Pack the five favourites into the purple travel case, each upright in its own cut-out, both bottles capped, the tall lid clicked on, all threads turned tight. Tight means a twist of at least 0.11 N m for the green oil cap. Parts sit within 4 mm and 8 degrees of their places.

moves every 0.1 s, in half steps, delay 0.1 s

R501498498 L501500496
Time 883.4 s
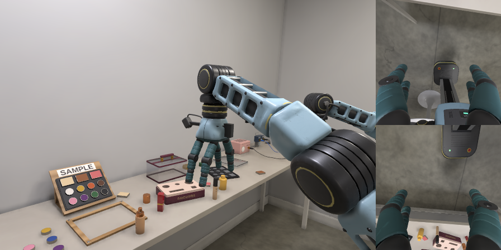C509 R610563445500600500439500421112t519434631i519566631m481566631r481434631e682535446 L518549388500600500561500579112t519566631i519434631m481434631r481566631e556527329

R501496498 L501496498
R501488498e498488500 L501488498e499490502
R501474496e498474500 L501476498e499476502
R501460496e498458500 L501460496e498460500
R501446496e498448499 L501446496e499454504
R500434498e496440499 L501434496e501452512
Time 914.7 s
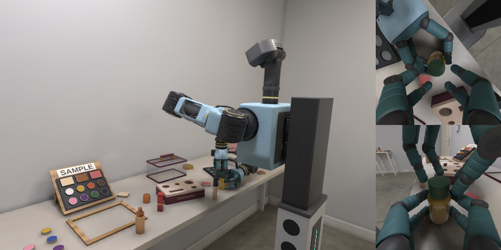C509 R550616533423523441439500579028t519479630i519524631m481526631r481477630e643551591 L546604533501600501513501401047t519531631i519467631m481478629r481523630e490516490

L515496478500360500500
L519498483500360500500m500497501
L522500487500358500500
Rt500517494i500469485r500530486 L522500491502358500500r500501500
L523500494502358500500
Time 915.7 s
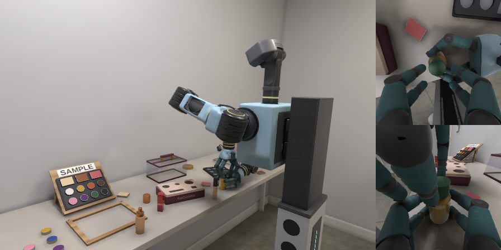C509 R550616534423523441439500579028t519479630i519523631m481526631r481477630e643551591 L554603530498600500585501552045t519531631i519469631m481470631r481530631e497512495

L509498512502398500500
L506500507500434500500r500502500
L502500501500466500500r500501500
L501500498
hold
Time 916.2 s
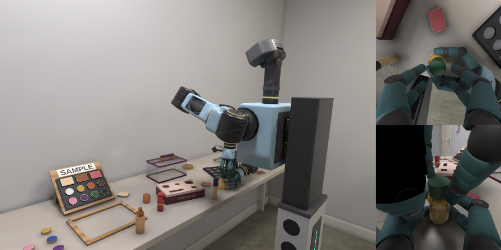C509 R550616534423523441439500579028t519479630i519523631m481526631r481477630e643551591 L555603532498600500544501590045t519531631i519469631m481470631r481530631e499511497

hold
hold
L500500498t500488500i500512500m500512500r500488500
L497502497
Lt500495500i500505500m500505500r500495500
L499502496t500496499i500509498m500508498r500492498
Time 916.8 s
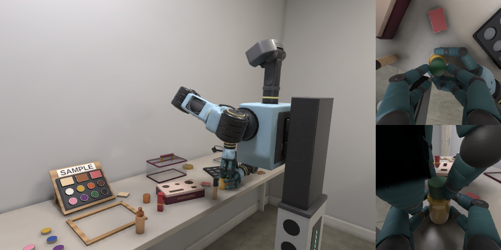C509 R550616534423523441439500579028t519479630i519523631m481526631r481477630e643551591 L555604532498600500544501590028t519521631i519477632m481479631r481521631e499512497

Lt500489495i500520492m500518492r500482493
Lt500481492i500531486m500528486r500472487
L500500498t500481492i500530486m500523488
L500500498500504500500t500479492i500532485m500516492r500485492
L499500494500526500500m500514493
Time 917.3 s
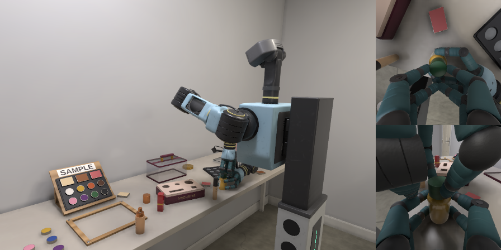C509 R550616534423523441439500579028t519479630i519523631m481526631r481477630e643551591 L555604532498600500544501590025t519520630i519479631m481495625r481506625e499512497

L496498491502554500500
L490500486502586500500
L486500485502612500500e482500486
L482500486500628500500e480500484
L479500489500636500500e479500482
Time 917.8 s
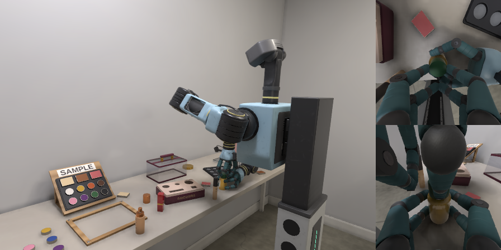C509 R550616534423523441439500579028t519479630i519523631m481526631r481477630e643551591 L553604530499600501581501558025t519520630i519479631m481495625r481506626e497512495

L478500493500638500500
L477500497502638500500
L478500501502638500500
L479500505502638500500
L481500508500638500500
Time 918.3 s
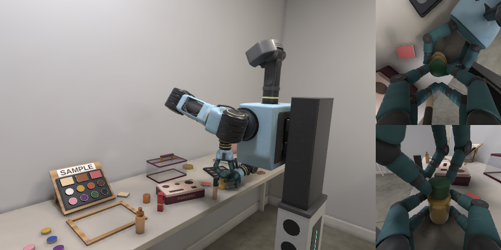C509 R550616534423523441439500579028t519479630i519523631m481526631r481477630e643551591 L549604530500600502594501465025t519520630i519479631m481495625r481506626e493513492

L482500512500638500500
Rt500516495 L487500515500638502500e496510499
L490500519502634500500e498508500
L494500518502620500500
L497500515502600500500
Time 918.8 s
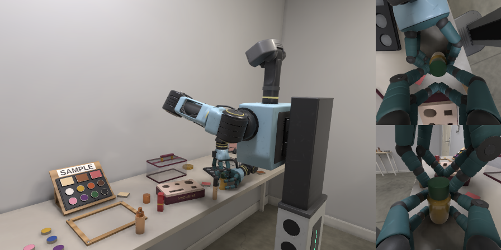C509 R550616534423523441439500579028t519479630i519523630m481525631r481477630e643551591 L546604533501600501525501403025t519520630i519479631m481495625r481506626e491515490

L500500508502566500500
hold
hold
hold
L500500498500502502500
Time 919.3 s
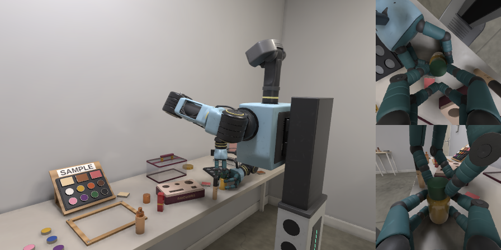C509 R550616534422523441440500580028t519478631i519523630m481525630r481476631e643551590 L546604535502600501489501401025t520520630i519479631m481495625r481506626e491517491

hold
hold
hold
L500500500502512500500
L500500502502522500500
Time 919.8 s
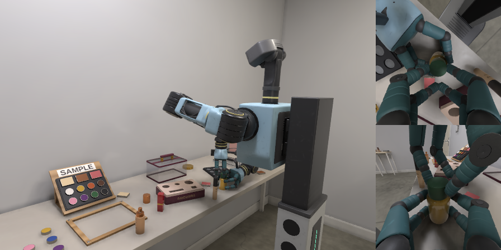C509 R550616534422523441440500580028t519478631i519523630m481525630r481476631e643551590 L546604535502600501487501401025t520520630i519479631m481495625r481506626e491517491

L501500504502530500500
L501500504500532500500
Rt500518494i500471487m500470488 L500500502500526500500i501533484m500514492
hold
Rt500518493i500472487r500532485
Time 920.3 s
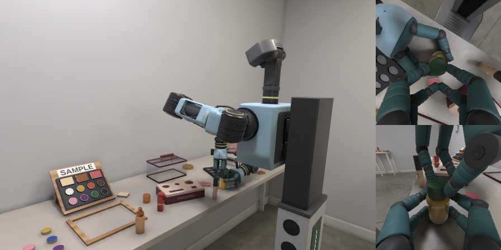C509 R550616534422523441440500580028t519478631i519522630m481524630r481476631e643551590 L546604536502600500471501404024t520520630i519479631m481495625r481506626e491517491

Li501532484
hold
Li501532484
Rt500509497i500485495m500484495r500517494 L501498498i501532484
R500498498t500500501i500501500m500501500r500499500 Li501532484
Rt500498500i500502500m500502500r500498500 L501496498i502532484
R502498500t500497500i500504500m500504500r500497500 Li502532484
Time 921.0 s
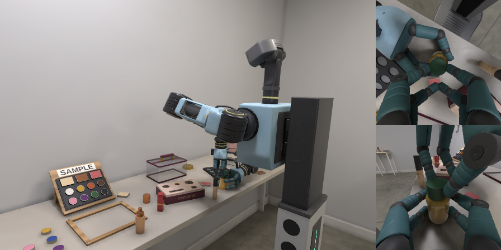C509 R550616534422523441440500580031t519476631i519523630m481526630r481473631e643551590 L546604536502600500470501405024t519520630i519479631m481495625r481506626e491517491

R502498500t500489499i500510500m500510500r500491499 L500494498i502532484
Rt500474499i500523501m500525500r500477499 L500494498t499486495i502524490m500507497r500493497
R502498500i500523501m500522501r500478500 L500494498t499492498i502516495m500499501r500501501
Rt500486500m500514501r500485501 L501494498i502516495
R514490507m500505500r500494500 L499482496t500491498i502516494
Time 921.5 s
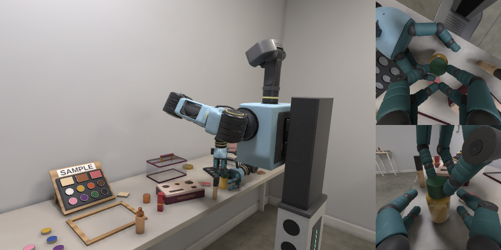C509 R551616534423522441439500579077t519452631i519545631m481548631r481453631e643551591 L546603536502600501469501405025t518521630i519479631m481494626r481507627e491517491

R534474521 L495458495500498500500i502516495
R554450537 L475438491500494500500i502516495
R564424546 L449428483500488500500t500489497i502517494m500502499r500498499
R554418555516494507500 L418434476500480500500t500488496i502520493m500504498r500495498
R529428563544484514500 L394448470500474500500t500486495i502522491m500506497r500493497e448472410
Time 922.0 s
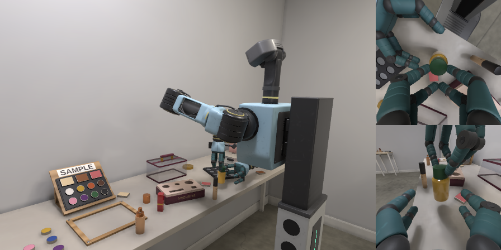C509 R559607541423523441439500579083t519450631i519549631m481550631r481450631e652543589 L541594535502600501473501404025t518521631i519479631m481494627r481508627e488513487

R506450570571474522500 L379462465500472500500t500485495i502524490m500508496r500492496e447480399
R494470578588468526500 L370470465500470500500t500484494i501526489m500510495r500490495e453488398
R489484583593466529500 L368478463498470500500t500482493i501528487m500511494r500489494e460496401
R489490583595462529500 L370484465498468500500i501527487e467502405
R488494581593456527500 L387498467498472500500t500483494i501527488m500510495
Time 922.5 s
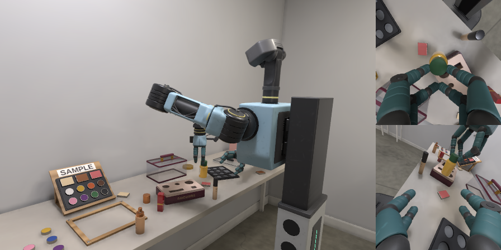C509 R561600556429541443430453554083t519450631i519550631m481550631r481450631e663535583 L516586528503600502493502400024t518520630i519479631m481495626r481506626e478509467

R488496581592452525500 L414520475500478500500i501527488r500490495
R488496581590446524500 L446530482
R486496581588442522500 L473526490
R486496581583438519500
R488496581580434516500
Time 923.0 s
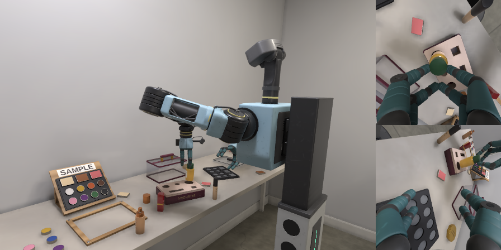C509 R558599575440565453436426479083t519450631i519550631m481550631r481450631e660533586 L502590524503600502504502400024t518520630i519479631m481495626r481506626e474512455

R488496579577430515500
R488496579577426513500
R486496579572422510500e453498526 Le500500502
R486496579570420508500e449496527
R487496577565418505500e444500524 L500498498
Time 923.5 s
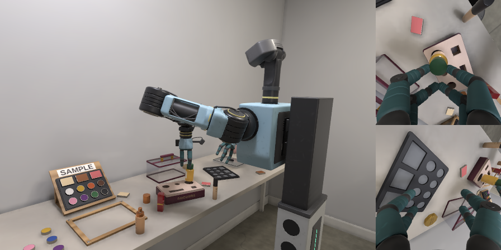C509 R556599591454581464466446423083t519450631i519550631m481550631r481450631e653532590 L502590524502600502504501400024t518520630i519479631m481495626r481506626e474512455

R488496579562414502500e440496524
R487498577559412498500e436490525
R485498577555410497500
R485498577552408494500
R487498577547406491500
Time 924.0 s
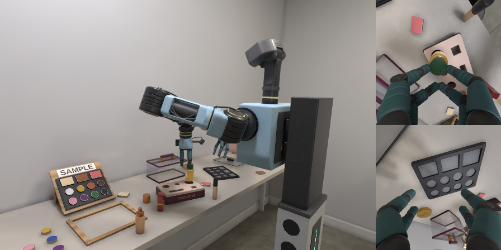C509 R554599608471593477524484404083t519450631i519550631m481550631r481450631e641530595 L502590524502600502504501400024t518520630i519479631m481495626r481506626e474512455

R488498579544404487500
R487498577539402484500 Lt501484494i500526488m500509495r500491495
R487502577535400482500
R487506577532400478500
R488524562524416482500
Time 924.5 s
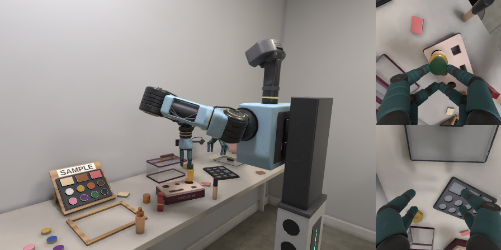C509 R552599625491599492580502440083t519450631i519550631m481550631r481450631e627529598 L502590524502600502504501400024t519520630i519479631m481495626r481506626e474512455

R493550539518446488500 Lt500483494i500527488m500510495r500490495
R498558517509474494500
R503542503
R501520498
hold
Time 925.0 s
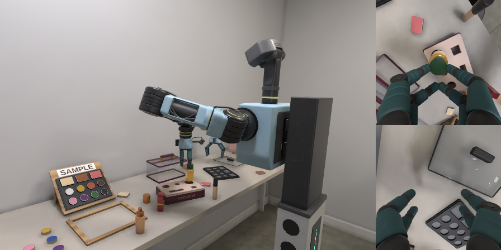C509 R551608632500600500595500468083t519450631i519550631m481550631r481450631e617532598 L502590524502600502504501400024t519520630i519479631m481495626r481506626e474512455

hold
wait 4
L502500500
hold
Lt500484494i500526488m500509495r500491495
hold
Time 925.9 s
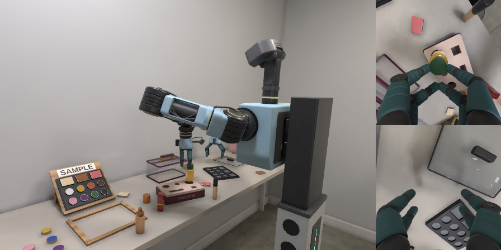C509 R551608632500600500595500468083t519450631i519550631m481550631r481450631e616532598 L502590525502600502504501400024t519520630i519479631m481495626r481506626e474512456

L501498498
hold
Li500527488m500510495r500490495
L498504499500498498500
L494512501501498496500
L494522501
L496532499
L500536498
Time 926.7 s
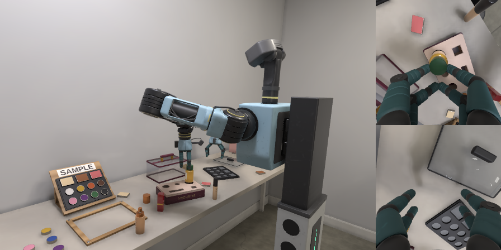C509 R551608632500600500595500468083t519450631i519550631m481550631r481450631e616532598 L501593525504600502505501400024t519520630i519479631m481495626r481506626e474513456

L501540498
L501540498
L501538498
L501526498
L500514498
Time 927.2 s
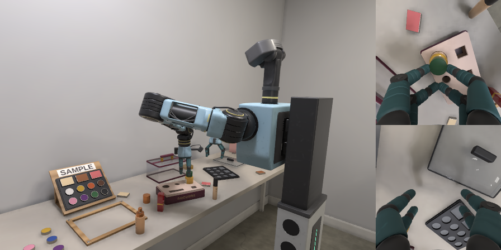C509 R551608632500600500595500468083t519450631i519550631m481550631r481450631e616532598 L501601525504600502505501400024t519520630i519479631m481495626r481506626e473517457

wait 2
L501502498
hold
R505504495 Lt500492497i500514495m500505497r500495497
R514512489 L501500498t500499500i500499500m500501500r500501500
R518514488 Lt500502500i500498500m500498500r500502500
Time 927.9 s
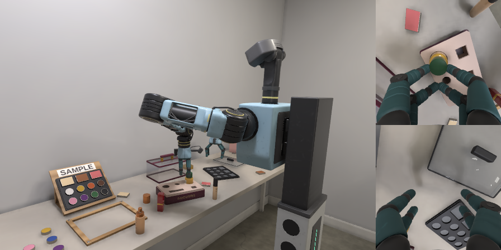C509 R551608632500600500595500468083t519450631i519550631m481550631r481450631e617533598 L501602525504600502505502400025t519520630i519479631m481495626r481506626e473518458

R514510490 L501498498t500504500i500496500m500496500r500504500
L501496498t500511500i500490500m500483502r500515502
Lt500514501i500487500m500478504r500520504
L499482496500496500500t500507501i500492500m500480504r500519504
L496462491500488500500i500497500m500487502r500513502e501480485
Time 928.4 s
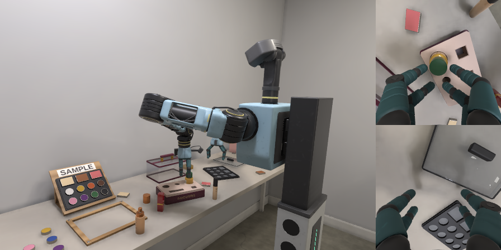C509 R553610631500600500595500468083t519450631i519550631m481550631r481450631e619533598 L501601525504600502505502400045t519531631i519470631m481482628r481519629e473518458

L491450480498470500500m500492501e502470475
L483452465496446501500r500504500
L476466452496426501500
L471478447497414503500
L470490443497410503500
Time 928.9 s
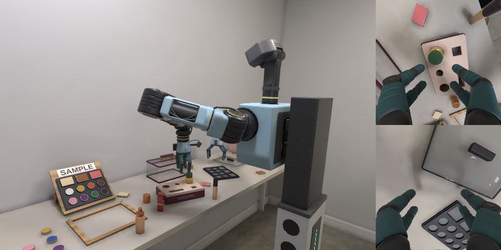C509 R553610630500600500595500468083t519450631i519550631m481550631r481450631e619533598 L499594521504600502530501405050t519533631i519467631m481468631r481532631e473513451

L470496443497408503500
L471500445497408503500e502496448
L471504445497410503500
L474510451497418503500
L480520458496432501500
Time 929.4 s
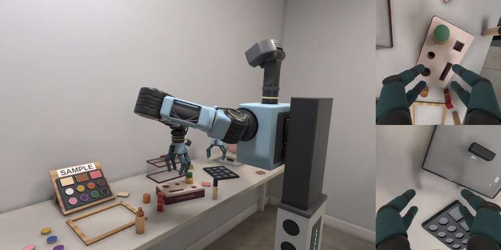C509 R553610630500600500595500468083t519450631i519550631m481550631r481450631e619533598 L492593510501600501582500442050t519533631i519467631m481468631r481532631e473513439

L487522470498454500500
L494516483498474500500e497516488
hold
hold
hold
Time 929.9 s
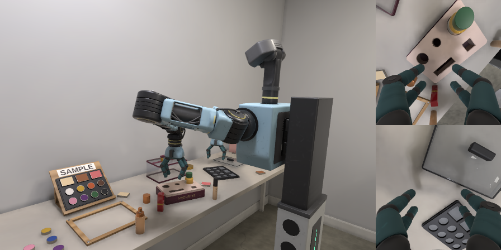C509 R553610630500600500595500468083t519450631i519550631m481550631r481450631e619533598 L489596504500600500596500472050t519533631i519467631m481468631r481532631e473515434

hold
B500501505
B501504518
B502509536
B502512551
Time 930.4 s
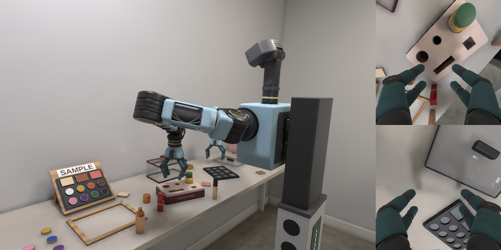C509 R549610629500600500595500470083t519450631i519550631m481550631r481450631e616533598 L489596502500600499597500474050t519533631i519467631m481468631r481532631e473516431

B502514559
B502514560
B502513552
R506500499500502500500 B501509538
R504500501 B501505520
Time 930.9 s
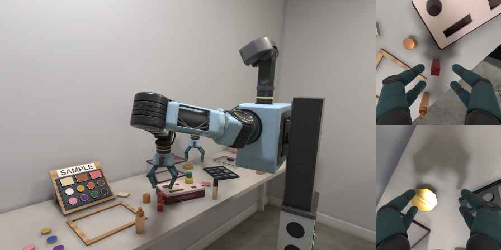C509 R513610612500600500599500490083t519450631i519550631m481550631r481450631e585533595 L479596475500600500600500494050t519533631i519467631m481468631r481532631e479516403

hold
L503498503
hold
hold
hold
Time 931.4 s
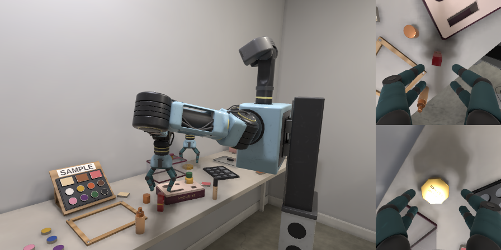C509 R508610609500600500600500492083t519450631i519550631m481550631r481450631e580533594 L479596471500600499600500497050t519533631i519467631m481468631r481532631e481516398

hold
hold
hold
L496520501500514500500t500499499i500501500m500501500r500499500
L493540504500524500500t500493499i500510499m500509499r500491499
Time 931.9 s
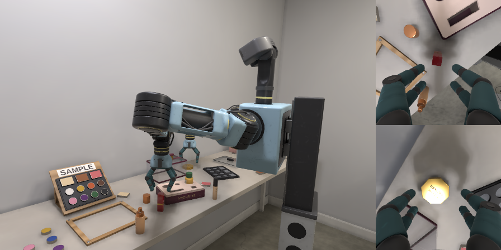C509 R507610609500600500600500492083t519450631i519550631m481550631r481450631e580533594 L478596471500600500600500497050t519533631i519467631m481468631r481532631e481516398

L492556502500526500500t500497500i500504500m500503500r500497500
L494558501t500493499i500511498m500511498r500489498e488536511
L498542499502508501500t500501501i500499501m500499501r500501501e494534501
L500524498502504501500
Li500496501
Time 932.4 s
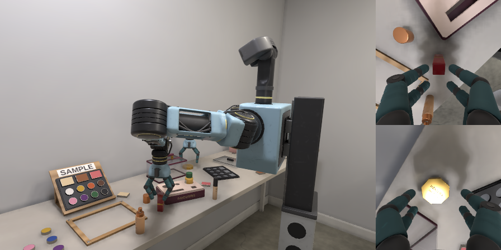C509 R507610609500600500600500492083t519450631i519550631m481550631r481450631e580533594 L477606471500600500599500484037t519527631i519474631m481474630r481525630e479521401

hold
L502498500500500500500
L502498500
L504500499t500487500i500512500m500512500r500488500
L504502499
L504504499t499487500i500513500m500513500r500488500
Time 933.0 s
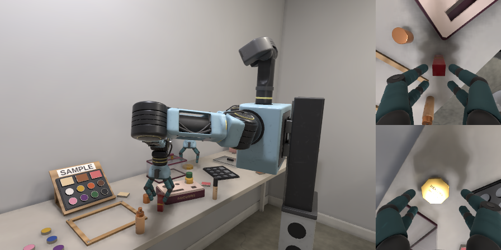C509 R507610609500600500600500492083t519450631i519550631m481550631r481450631e580533594 L477607471500600500599500484031t519523632i519476631m481476632r481524631e479522400

L504502499t499494498i500508498m500508498r500492498
Lt500489495i500516494m500515494r500485494
Lt500484492i500525488m500521489r500479489
Lt500484493i500525488m500519490r500481490
Lt500483493i500527487m500514493r500486493
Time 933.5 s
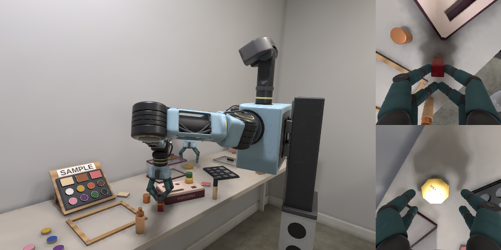C509 R507610609500600500600500492083t519450631i519550631m481550631r481450631e580533594 L477607471500600500599500484017t519516630i519482631m481494627r481506627e479522401

hold
hold
L502484500
L502460500
L510434508500496500500
L523416519500490500500
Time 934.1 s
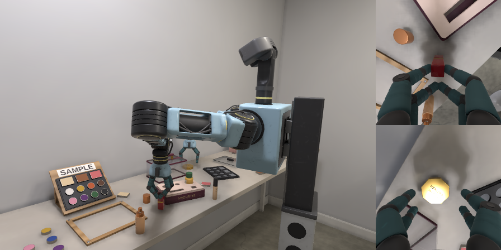C509 R507610609500600500600500492083t519450631i519550631m481550631r481450631e580533594 L477604471500600500599500484017t519515630i519482631m481495627r481506627e479521400

L542418539500480500500
L562432561500470500500e488460560
L580454578500460498500e482460590
L591472589500454498500
L598484594500450498500
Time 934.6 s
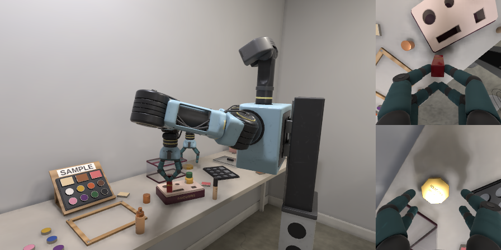C509 R507610609500600500600500492083t519450631i519550631m481550631r481450631e580533594 L488590482500600500600500502017t519515630i519482631m481495627r481506627e478514407

L601488597500450500500
L601492595502450500500
L598498594502452500500e514486630
L585512581502458500500
L566530561502468500500i499528487
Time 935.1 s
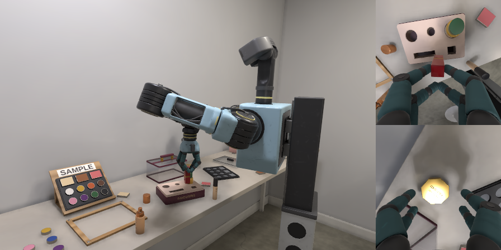C509 R507610609500600500600500492083t519450631i519550631m481550631r481450631e580533594 L507588502499600499593501536017t519515630i519482631m481495627r481506627e477509433

L541536535502480500500
L522528515
L507514504i499527487
hold
Li499527487
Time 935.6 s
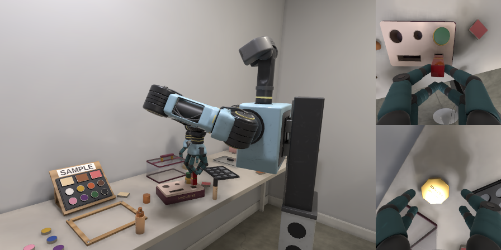C509 R507610609500600500600500492083t519450631i519550631m481550631r481450631e580533594 L514593508500600499588501547017t519515630i519482631m481495627r481506627e480511446

Li499527487
L501500498i499527487
L503504495500498502500i499527487
L505510495499498504500i499528486
L505520495497500507500i499528486
L503530497499500504500t500484494i499528486
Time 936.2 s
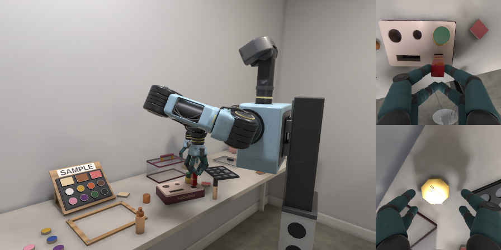C509 R507610609500600500600500492083t519450631i519550631m481550631r481450631e580533594 L515594508498600499588502547017t519515630i519482631m481495627r481506627e480511447

L503538497i499528486
L501540498i498528486
L501540496i498527486
L501538496i498527486
L501528498i498527486
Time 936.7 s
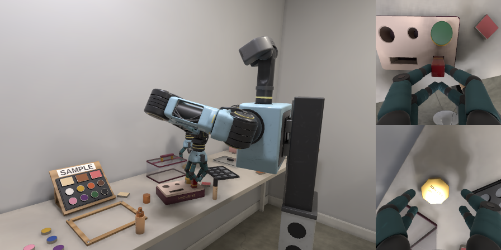C509 R507610609500600500600500492083t519450631i519550631m481550631r481450631e580533594 L515602508497600499588503547017t519516631i519483631m481495627r481506627e480514450

Li498527486
Li498527486
Li498527487
Li498527487
Li498527487
R498508500500498500500 Lt500491497i499514495m500507497r500493497
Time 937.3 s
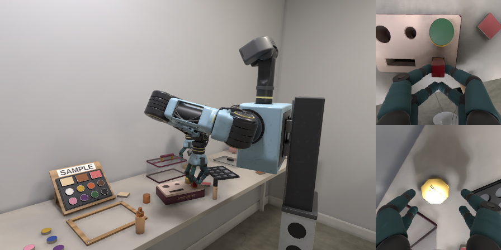C509 R508610609500600500600500492083t519450631i519550631m481550631r481450631e580533594 L515604508497600499588503547017t519516631i519483631m481495627r481506627e480516451

R493526506500496500500 L500502498t501500500i500500499m500501500r500501500
R490542509500494500500 L500500498t500502500i500498500m500498500r500502500
R491552506 Lt500505500i500497500m500496500r500504500
R494544501 L501496498t500511500i500491500m500486501r500513501
R498526499 Lt500513500i500488500m500482503r500517503
